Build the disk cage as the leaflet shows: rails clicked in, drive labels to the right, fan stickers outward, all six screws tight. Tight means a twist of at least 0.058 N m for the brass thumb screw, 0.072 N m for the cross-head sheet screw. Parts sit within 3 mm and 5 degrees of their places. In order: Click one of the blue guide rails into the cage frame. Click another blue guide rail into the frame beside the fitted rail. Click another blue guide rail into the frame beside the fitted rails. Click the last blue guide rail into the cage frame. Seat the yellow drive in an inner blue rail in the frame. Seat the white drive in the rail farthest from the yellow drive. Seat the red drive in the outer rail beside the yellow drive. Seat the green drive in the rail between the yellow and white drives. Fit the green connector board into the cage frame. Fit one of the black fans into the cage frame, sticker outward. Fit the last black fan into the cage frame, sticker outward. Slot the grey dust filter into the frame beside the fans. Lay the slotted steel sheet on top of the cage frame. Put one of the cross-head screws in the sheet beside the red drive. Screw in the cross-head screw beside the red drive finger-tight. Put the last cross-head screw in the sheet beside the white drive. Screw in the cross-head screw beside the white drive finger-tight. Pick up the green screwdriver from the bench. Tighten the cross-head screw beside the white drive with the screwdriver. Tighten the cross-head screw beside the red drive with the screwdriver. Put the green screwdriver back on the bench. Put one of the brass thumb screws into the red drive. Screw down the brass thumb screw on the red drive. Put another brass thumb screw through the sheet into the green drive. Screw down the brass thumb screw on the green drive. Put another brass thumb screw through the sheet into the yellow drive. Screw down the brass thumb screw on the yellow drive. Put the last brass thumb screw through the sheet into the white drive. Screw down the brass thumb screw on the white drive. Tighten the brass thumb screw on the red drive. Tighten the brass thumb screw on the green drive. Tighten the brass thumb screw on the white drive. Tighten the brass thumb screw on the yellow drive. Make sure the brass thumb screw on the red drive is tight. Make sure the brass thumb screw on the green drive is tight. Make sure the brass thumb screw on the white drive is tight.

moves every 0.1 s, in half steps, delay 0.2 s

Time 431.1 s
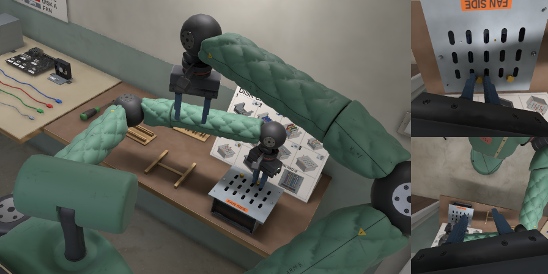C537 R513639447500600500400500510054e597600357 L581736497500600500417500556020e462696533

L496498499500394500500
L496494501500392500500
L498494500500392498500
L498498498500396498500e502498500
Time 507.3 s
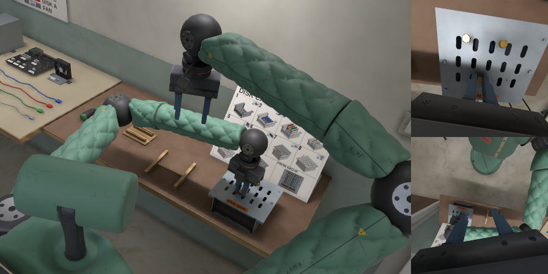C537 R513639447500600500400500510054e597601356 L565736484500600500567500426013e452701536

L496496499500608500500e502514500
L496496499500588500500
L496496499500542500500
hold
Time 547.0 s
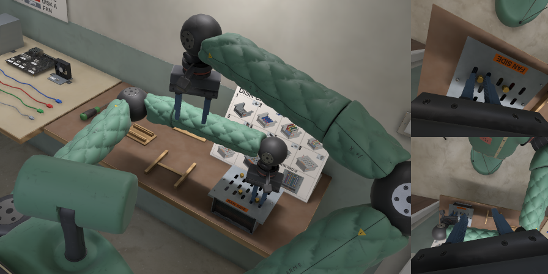C537 R513639447500600500400500510054e597601356 L578736477500600500401500513020e465688530

L498496498500412498500
L498498498500456500500e504494497
hold
hold
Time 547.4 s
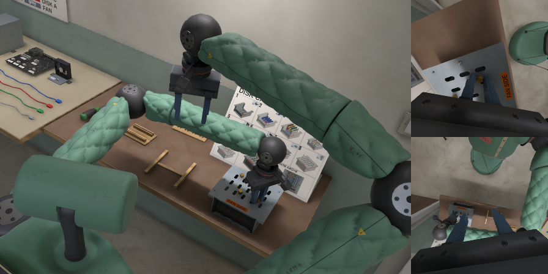C537 R513639447500600500400500510054e597601356 L578736476500600500416500446020e464685530

hold
L496496501500500500480
hold
hold
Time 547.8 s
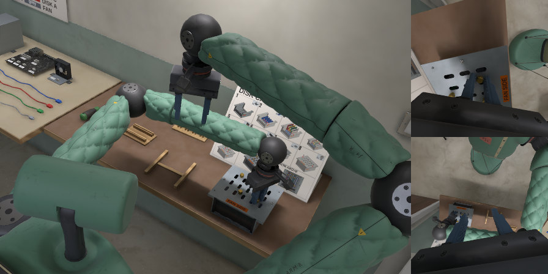C537 R513639447500600500400500510054e597601357 L578736476500600500417500445020e464684530

hold
L498496498500522500500
L498496498500564498500
L500498498500596498500
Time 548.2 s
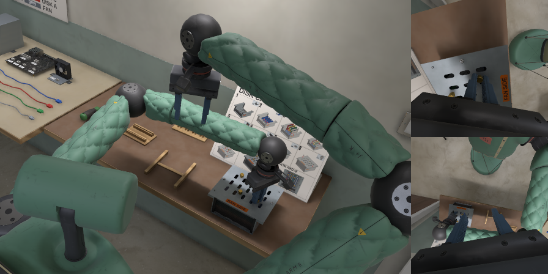C537 R513639447500600500400500510054e597601356 L578735476500600500413500451013e464685530

L500498500500608500500e506526501
L500496498500608500500
L498496498500608500500e508518499
L498498498500610500500
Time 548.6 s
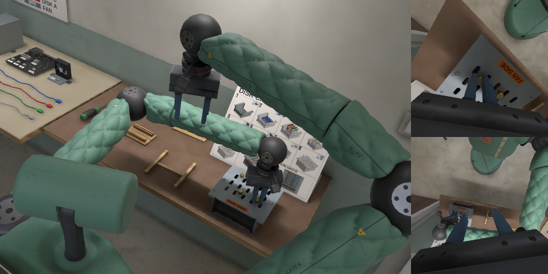C537 R513639447500600500400500510054e597601356 L578735476500600500403500525013e465689530

L498496498500610498500
L498496498500610498500e506516499
L498498498500608500500
L498496498500606500500
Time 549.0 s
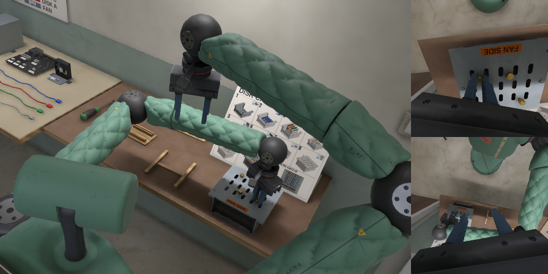C537 R513639447500600500400500510054e597601356 L578736476500600500455500589013e466692530

L498496498500608500500
L498496498500610500500e504512499
L498498498500608500500
L495496497500608500500
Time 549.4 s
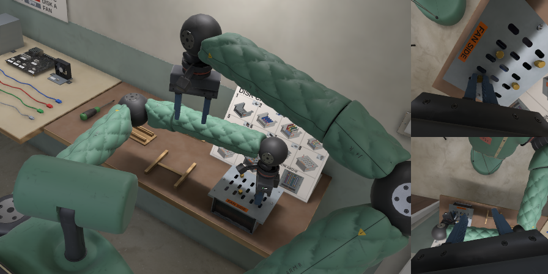C537 R513639447500600500400500510054e597601356 L579735476499600500525500597013e466694530

L496496499500608498500
L496496499500608500500e504516499
L496496499500606500500
L496496499500608500500e502510500
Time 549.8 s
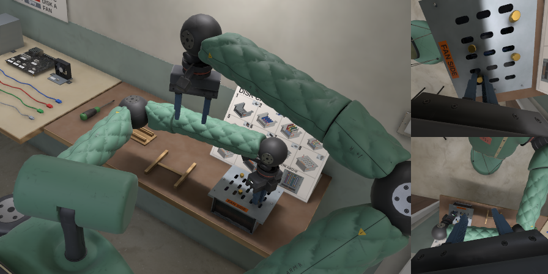C537 R513639447500600500400500510054e597601356 L578735476499600500593500537013e467697530

L496496499500610500500
L496496499500610498500
L496496501500606498500e502514500
L496496501500608500500
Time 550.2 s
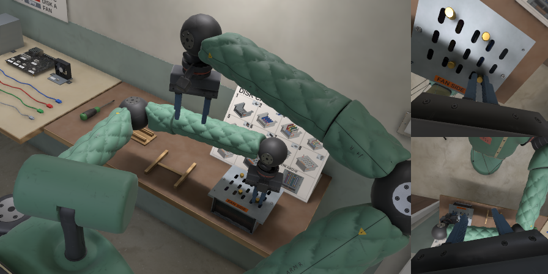C537 R513639447500600500400500510054e597601356 L578736476500600500590500457013e467699531

L498496500500610500500e502512500
L498496500500610500500
L498496500500608500500e502512500
L498496500500588498500
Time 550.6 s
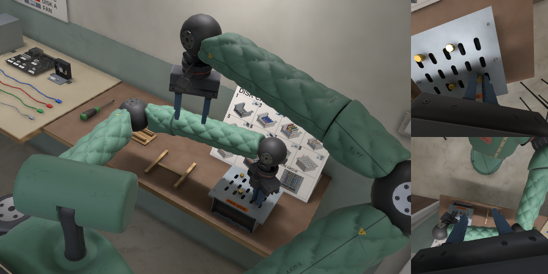C537 R513639447500600500400500510054e597600356 L578736476500600500529500404013e467700531

L498496500500544498500
hold
hold
L498496498500500500510
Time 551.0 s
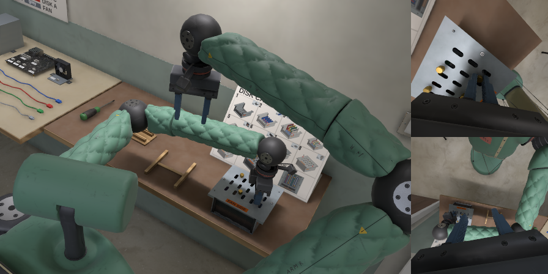C537 R513639447500600500400500510054e597600357 L578736476500600500489500401013e467701531

L498496498500500500507
hold
hold
L496498501500494500500
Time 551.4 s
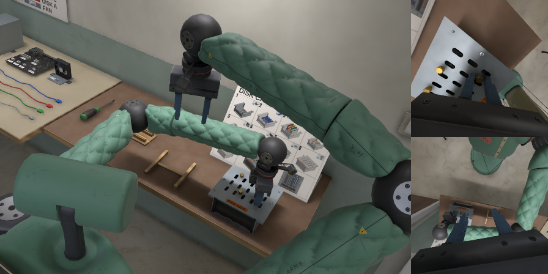C537 R513639447500600500400500510054e598600357 L578735476500600500489500401019e467701531

L496498499500458500500e500502500
L498498498500416500500
L498496498500396500500e500498500
L498496498500394500500
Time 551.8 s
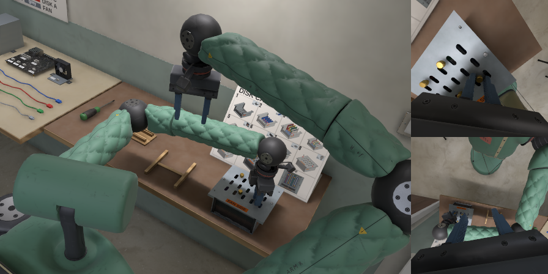C537 R513639447500600500400500510054e597600357 L578736476500600500522500403020e467700531

L498496498502392500500
L498498498502392500500e504494497
L500496498500392500500
L498496498500392498500
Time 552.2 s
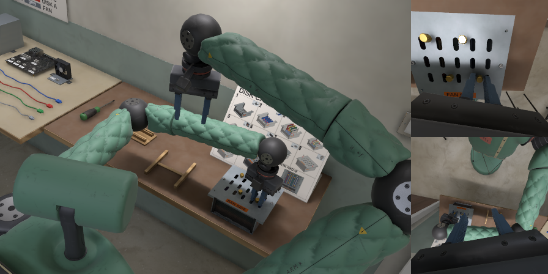C537 R513639447500600500400500510054e597601356 L578736476500600501587501450020e467698531

L498494498500390498500e500494500
L498498500500390500500
L498496500500394500500
L500498498500394500500
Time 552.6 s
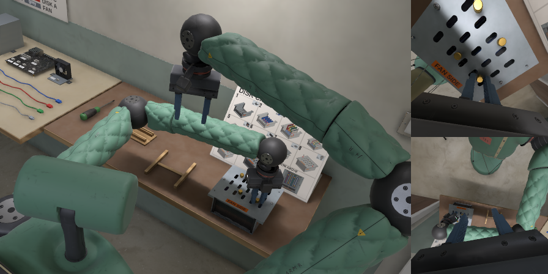C537 R513639447500600500400500510054e597601356 L578735476500600500595500531020e467696531

L500496500500392500500e500496500
L498498500500392500500
L496496501500390500500e498492500
L498498500500392500500
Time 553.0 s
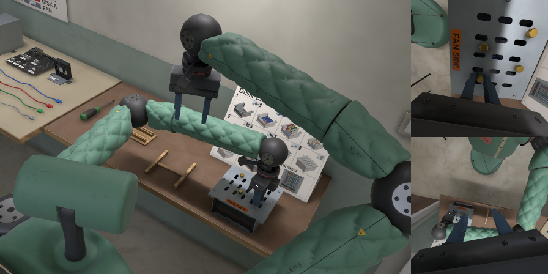C537 R513639447500600500400500510054e597601357 L579735476500600500541500591020e467695530

L498496502500390500500
L498496500500392500500e498496500
L496496501500392498500
L496496501500390498500e498494500
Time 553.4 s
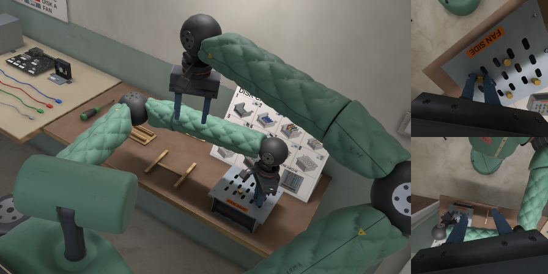C537 R513639447500600500400500510054e597601356 L579736476499600500462500592020e466692530

L496498501500390500500
L496498501500390500500e498494500
L496498499500394500500
L496496499500394500500e502490498
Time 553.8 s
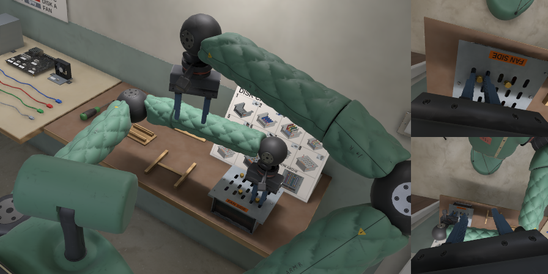C537 R513639447500600500400500510054e597601356 L578736476500600500406500533020e465689530

L498496498500390498500
L496496499500394498500
L496496499500434500500e500498500
L498496498500476500500
